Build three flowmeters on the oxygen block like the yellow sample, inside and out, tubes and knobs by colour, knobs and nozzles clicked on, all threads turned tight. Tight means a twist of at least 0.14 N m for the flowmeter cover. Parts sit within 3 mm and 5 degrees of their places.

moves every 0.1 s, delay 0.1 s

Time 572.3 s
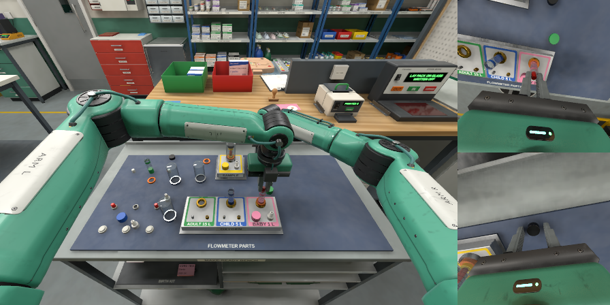C542 R541644400500600500600500500041e597581325 L530619335500600500600500500021e438553331 E500541

R500499499
R500495499 L497496500
R499489498501500500492 L494491501
R497481489e508489499 L484489505
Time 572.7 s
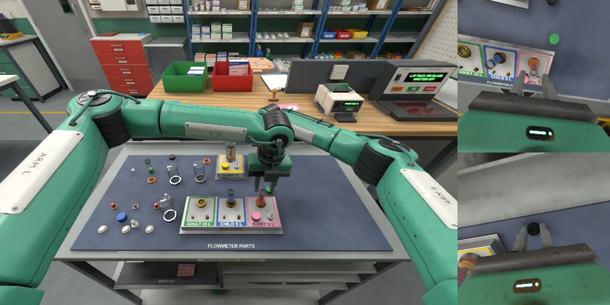C542 R541643400500600500600500500026e597580325 L530619336500600500600500500036e438553331 E500541

R495475476 L469492511
R493471464 L456496516
R492472456 L449499519e455500493
R491473452 L447500520e453499490
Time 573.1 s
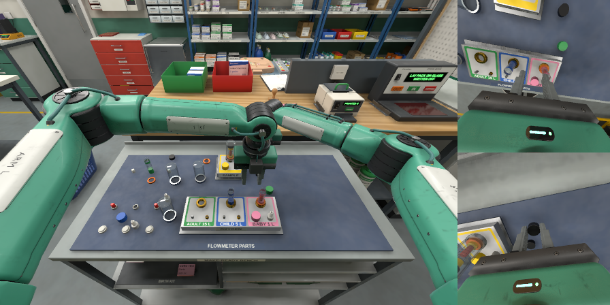C542 R539634391500600501600500500026e604575323 L518616340500600500600500500036e426552330 E500541

R491473451 L447500520
R492473451 L447501520
R492473451e514490493 L447500521
R491474451e512488494 L447500520
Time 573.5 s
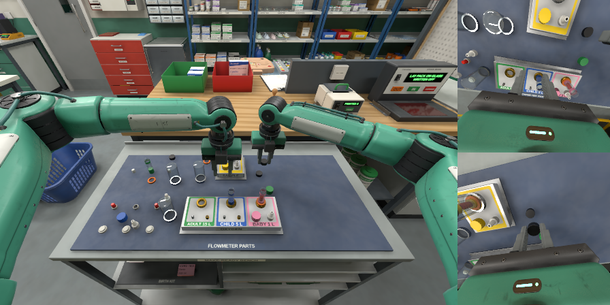C542 R536623370500600501600500500026e615572319 L496616349500600500600500500036e406552325 E500541

R491473451 L447500520
R491474452 L447501520
R491476453 L448500521
R493484458 L448501521
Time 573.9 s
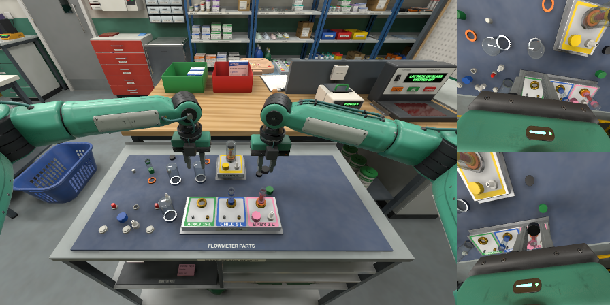C542 R533613349500600501600500500026e620567316 L473617358501600500600499500036e390554317 E500541

R495495467 L448500520e476502483
R496505479 L447500520e478500483
R498510490 L448500520
R499509497 L448501520
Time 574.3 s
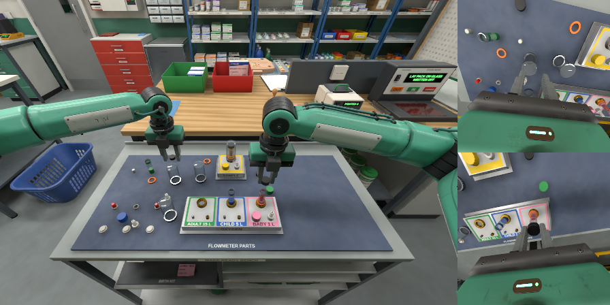C541 R531611335500600500600500500026e621567316 L447617369501600500600499500036e376555307 E500541

R500504499 L449502520
L454505518
L462512514
L476516509
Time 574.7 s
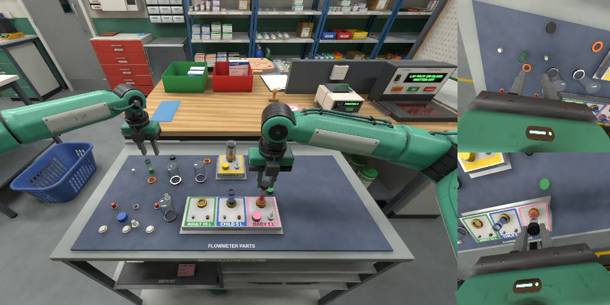C542 R531613335500600500600500500026e622568316 L428619376501600500600499500036e372557302 E500541

L490515504
L499510500
hold
hold
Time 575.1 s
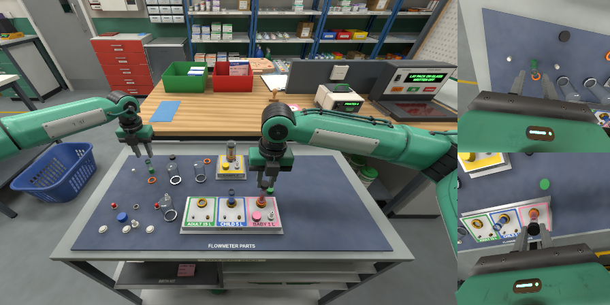C542 R531613335500600500600500500026e622568316 L422625379501600500600499500036e370560301 E500541

hold
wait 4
R502500499 L502498499
hold
hold
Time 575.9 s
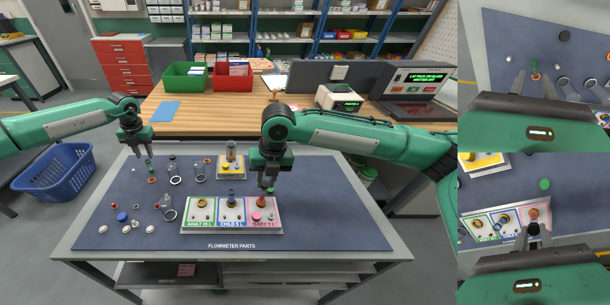C542 R531613335500600500600500500026e622568316 L422626379500600500600500500036e370560302 E500541

L501499499
hold
R500500499 L501500499
R500504499499500500500 L500505499
R500508499 L500512499
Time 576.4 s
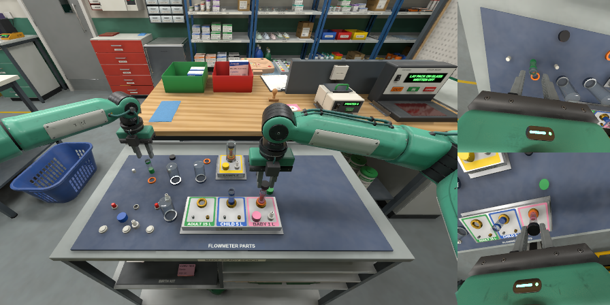C542 R531613335500600500600500500026e622568315 L422626379500600500600500500036e371560302 E500541

R500511499498500500500 L500520500e504504504
R500511499498500500500e498503501 L501524500e504507506
R501509499 L500520499
R501506499 L500513498
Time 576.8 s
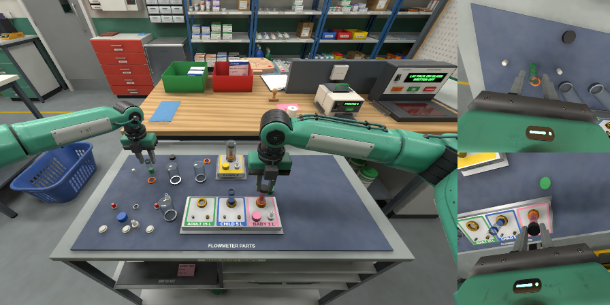C542 R531618335500600497600500500026e621570315 L422635379500600500600500500036e371562302 E500541

R501504498 L500505499
L501501499
hold
hold
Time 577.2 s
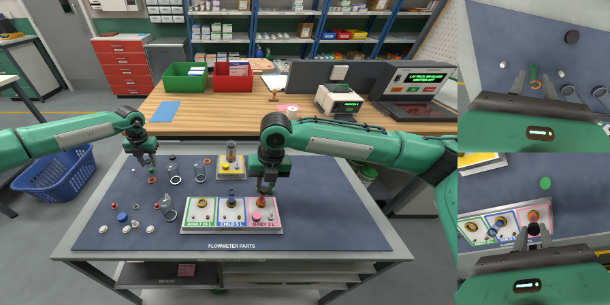C541 R531620335500600497600500500026e622571315 L422638379500600500600500500036e371564303 E500541

R501499499
hold
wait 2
R500499499500500500516 L500499499500500501480
hold
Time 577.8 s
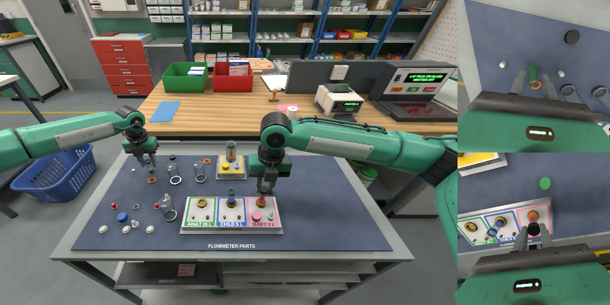C542 R531619335500600497600500500026e622571315 L422638379500600500600500500034e371564303 E500541

L501499499500500500500
hold
hold
L500498499500500500495
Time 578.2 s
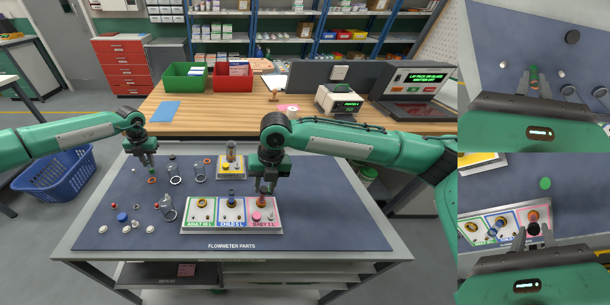C542 R531619335500600497600500500042e622571315 L422638379500600500600500500020e372564303 E500541

hold
R500494499 L500492499
R501488499 L501484499
R504485504 L501469498
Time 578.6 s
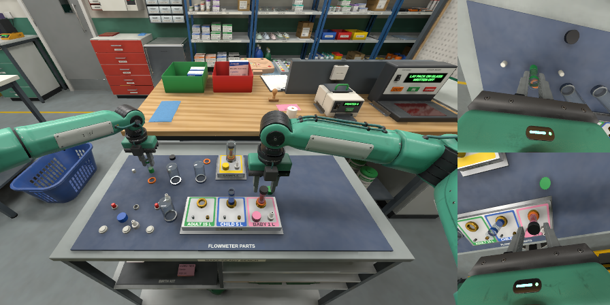C542 R531618335500600497600500500042e621570315 L422636379500600500600500500019e371564303 E500541

R508487511501500500500 L503455497
R514499521 L512451491
R519514530501500500500 L522454483
R521529533501500500500 L533466475e504483502
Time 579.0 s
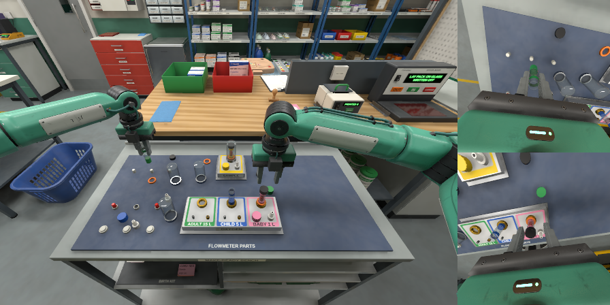C541 R535616342500600497600500500042e623568315 L426618376500600500600500500019e371558302 E500541

R520537530502500500500 L541480469
R514539521 L545491466
R508537511e500515498 L546496465
R503528504 L546498465
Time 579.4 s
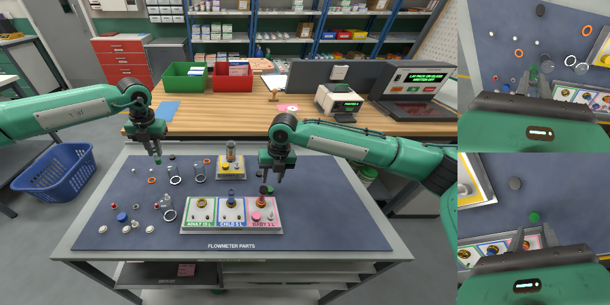C542 R542631353500600499600500500042e625575312 L443610364500600500600500500019e372552302 E500541

R502518500502500500500 L546498465
R501508499 L547497465
R500502499 L547498465e522493517
L545501465
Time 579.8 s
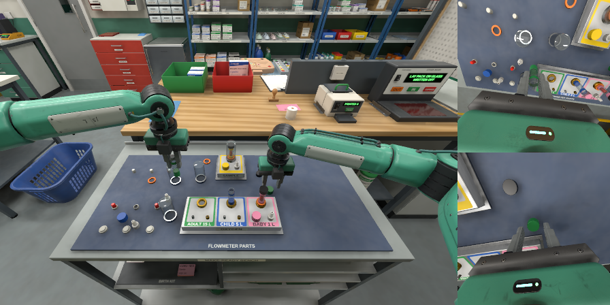C542 R542638354500600500600500500042e625578312 L463610349500600500600500500019e378551308 E500541

L543505467
L534515474
L523525483
L511525491501500499500
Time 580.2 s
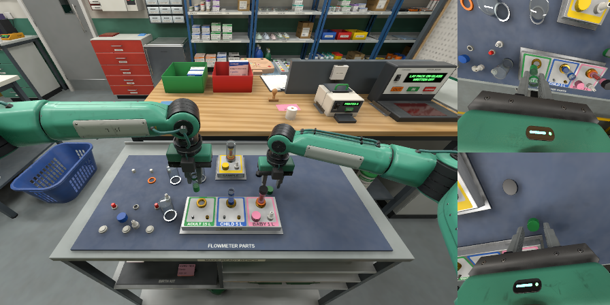C541 R542638354500600500600500500042e625579312 L479614337499600500600501500019e389550316 E500541

L503518496
R500499499 L499509499
hold
hold
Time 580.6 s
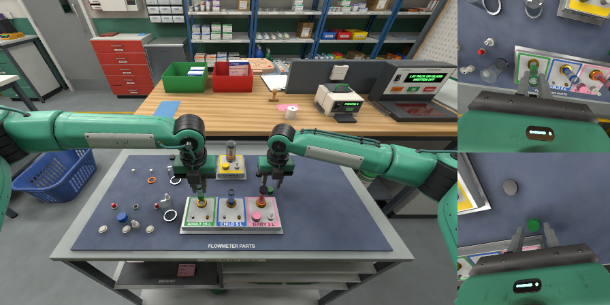C542 R542638354500600500600500500042e625579312 L481621335500600500600500500019e391554317 E500541

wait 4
R499499499 L499499499
hold
hold
hold
L500506499
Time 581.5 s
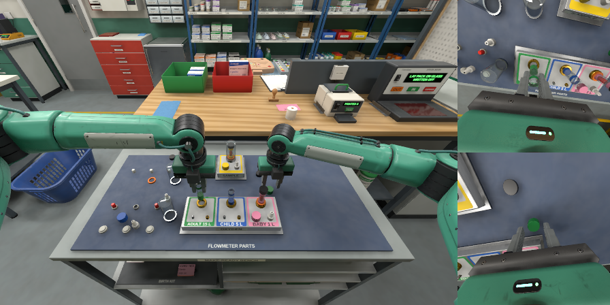C542 R542638354500600500600500500042e625579312 L481621335500600500600500500019e391554317 E500541

L499512499
L499515499
L499514499
L500511499
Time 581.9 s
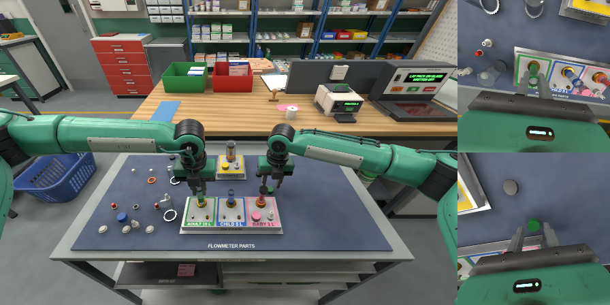C542 R542638354500600500600500500042e625579312 L480626336500600500600500500019e391557317 E500541

L500509499
hold
L500501499
hold
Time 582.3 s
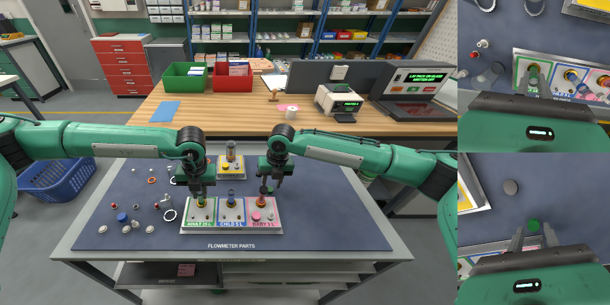C541 R542638354500600500600500500042e625579312 L480629335500600500600500500019e391559318 E500541

hold
L500500499500500500517
hold
hold
hold
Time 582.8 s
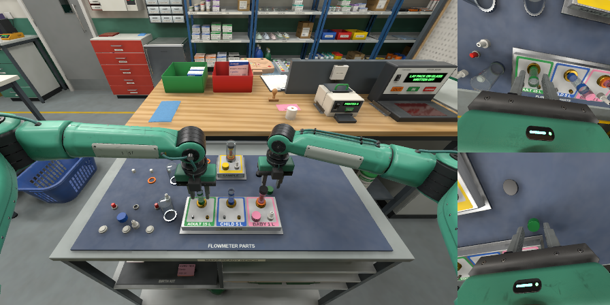C542 R542638354500600500600500500042e625579312 L480630335500600500600500500036e391559318 E500541

L500495499
L500489499e501492500
L499480499
L499471499
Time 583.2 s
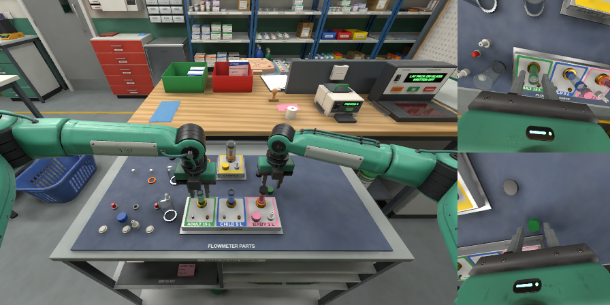C542 R542638354500600500600500500042e625579312 L480627335500600500600500500036e391558318 E500541

L492473496
L481484493
L468494490
L456501487
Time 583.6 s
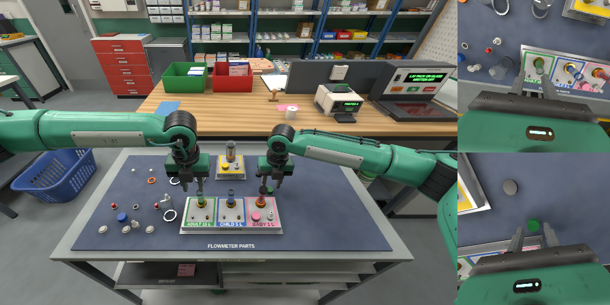C542 R542638354500600500600500500042e625579312 L473618333500600500600500500036e383553312 E500541

L449504484e459504465
L448505483500500501500e459502461
L448504483
L448504483
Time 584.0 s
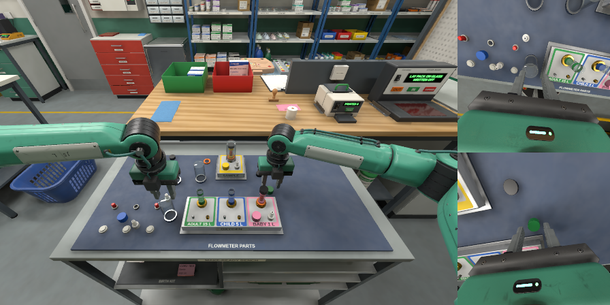C541 R542638354500600500600500500042e625579312 L454620327500600501600500500036e369554300 E500541

L449509484
L452516485
L462524488
L476530492
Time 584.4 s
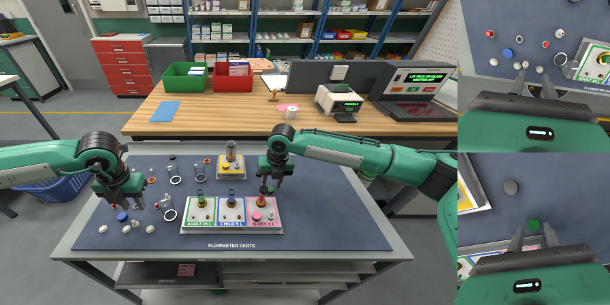C541 R542638355500600500600500500042e625579312 L433625321501600500600499500036e353559278 E500541

L489528496e497508493
L497520498e500503501
L500511499500500501500
hold
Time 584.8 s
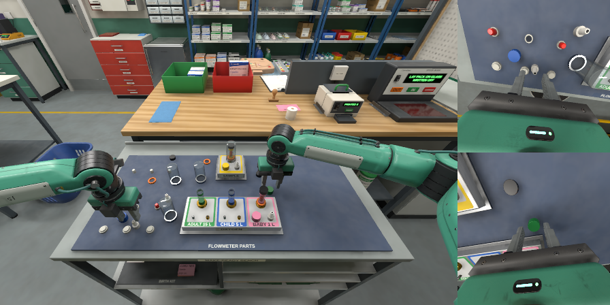C541 R542639355500600500600500500042e625579312 L428637319500600500600500500036e350563272 E500541

hold
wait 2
L501499500
hold
hold
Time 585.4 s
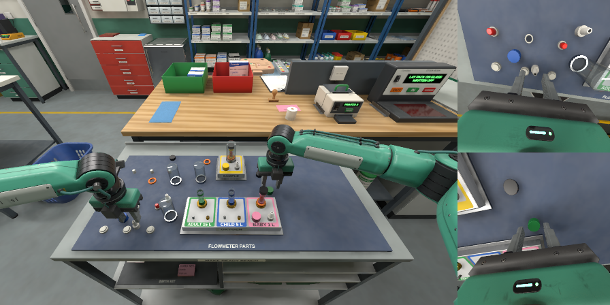C541 R542639355500600500600500500042e625579312 L428637319500600500600500500036e351563273 E500541

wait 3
L501499499
hold
hold
L501499499
hold
L501500499500500500494
L502507498
L503514497
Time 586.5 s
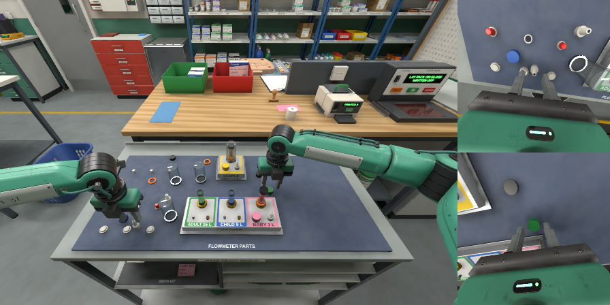C541 R542639355500600500600500500042e625579312 L429638319500600500600500500030e351564273 E500541

L502516498
L501514499
L500509499
hold
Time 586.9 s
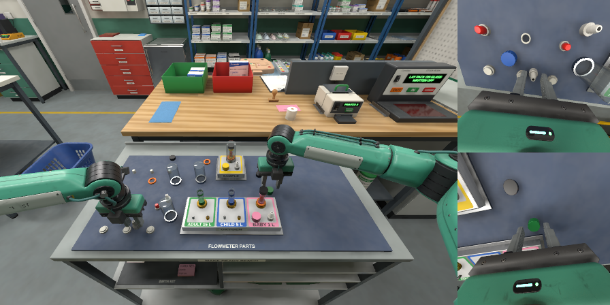C541 R542639354500600500600500500042e625579312 L429644319500600500600500500030e351566274 E500541

hold
hold
L501499499500500500470
hold
hold
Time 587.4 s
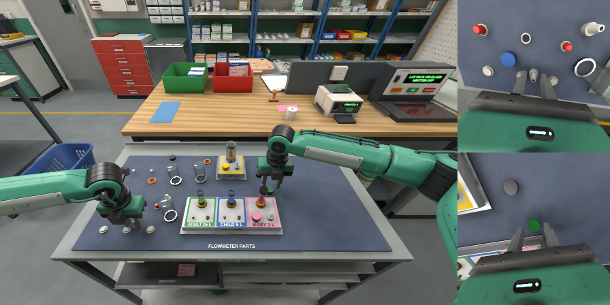C541 R542639355500600500600500500042e625579312 L429645319500600500600500500020e351566275 E500541

hold
L500495499
L500488499
L503477499
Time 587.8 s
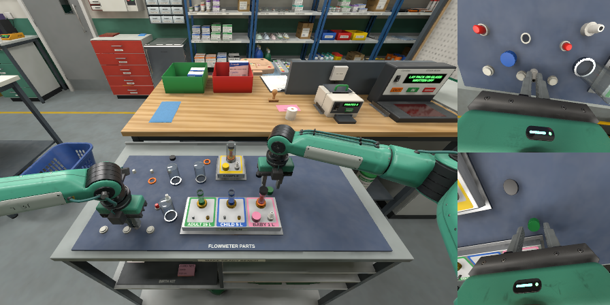C541 R542639354500600500600500500042e625579312 L429644319500600500600500500010e351566274 E500541

L506464499
L514457500e504484509
L525457500e512481522
L537463501500500500500
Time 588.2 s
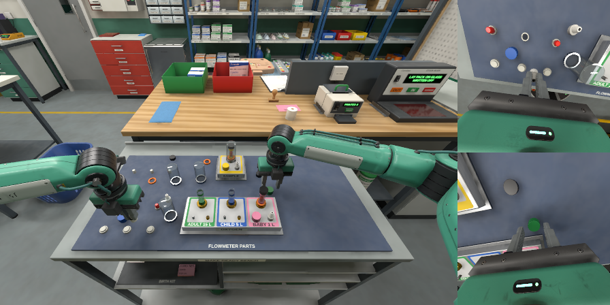C541 R542638355500600500600500500042e625579312 L432630319500600500600500500010e352561275 E500541

L546472502
L551483502
L553491502
L554497502e543492547
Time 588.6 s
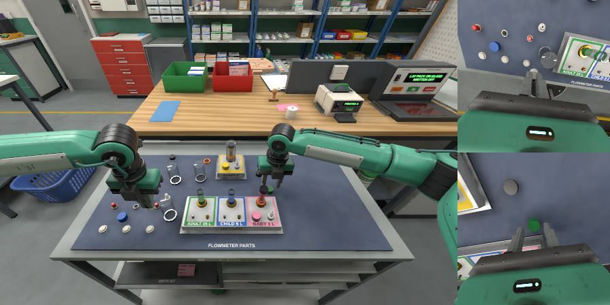C541 R542638355500600500600500500042e625578312 L450617320499600500600501500010e363554292 E500541

R500499499 L554499502e544492543
L554501502
L552504502500500499500
L543510501
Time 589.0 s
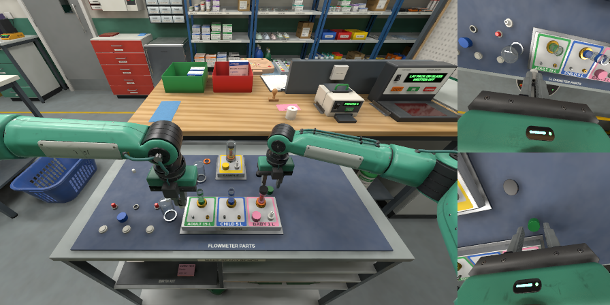C541 R542638354500600500600500500042e625579312 L473617322499600500600501500010e382551311 E500541

L529519500
L515522500
L505518500
L500510499
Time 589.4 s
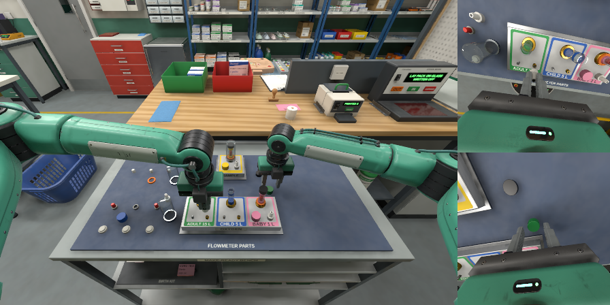C542 R542638354500600500600500500042e625578312 L486624322499600500600501500010e395555320 E500541

hold
L499500499
hold
hold
hold
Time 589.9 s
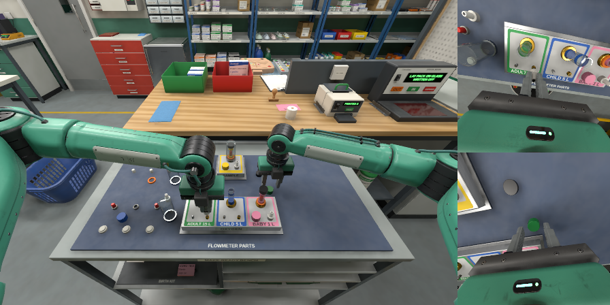C542 R542638354500600500600500500042e625578312 L486627322500600500600500500010e396557320 E500541

L500499499
R500500499 L500500499
R499505498 L500503499
R499511497 L500508499
R499513497 L500511499500500499500e499505500
R500511499 L499513499
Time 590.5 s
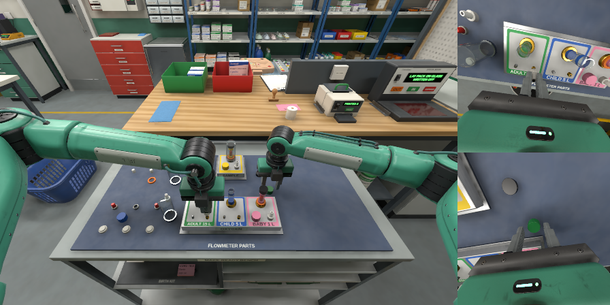C541 R542640354500600500600500500042e625580312 L487629322499600500600501500010e396558321 E500541

R500505499500500500500 L499512499
R499501499 L500511499
L500510499
L500511499
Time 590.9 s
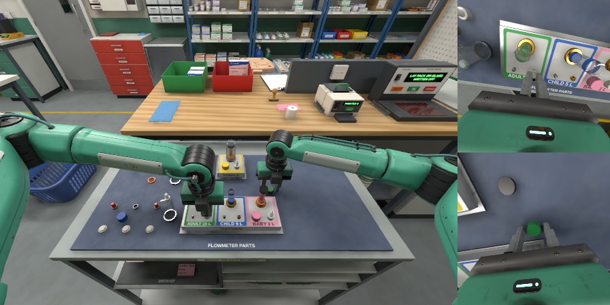C542 R542643354500600500600500500042e624581312 L486634322500600500600500500010e396560321 E500541

L500513499
L500516499
L500515499
L500514500
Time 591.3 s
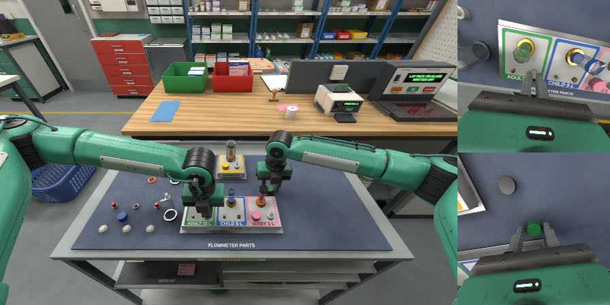C541 R542643354500600500600500500042e624582313 L487636323500600501600500500010e396562322 E500541

L500510500
L500506500
L500502500500500500500
L500499500
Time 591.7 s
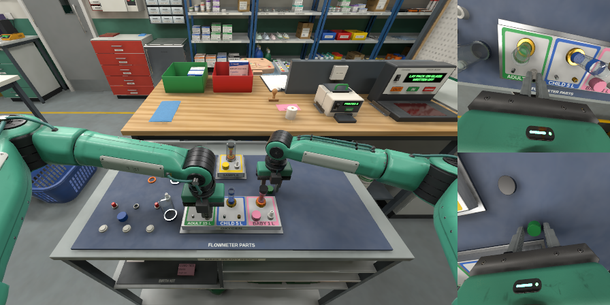C541 R542643354500600500600500500042e624581312 L486635323500600500600500500010e396562321 E500541

L500498500
hold
hold
hold
L500499499500500500500
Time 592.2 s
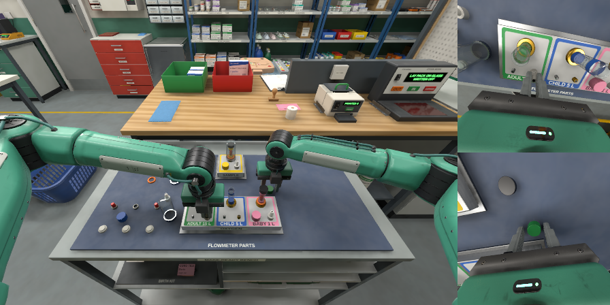C542 R542643354500600500600500500042e624581312 L486635322500600500600500500010e396562321 E500541

hold
hold
hold
R500499499500500500474 L500499499500500500520
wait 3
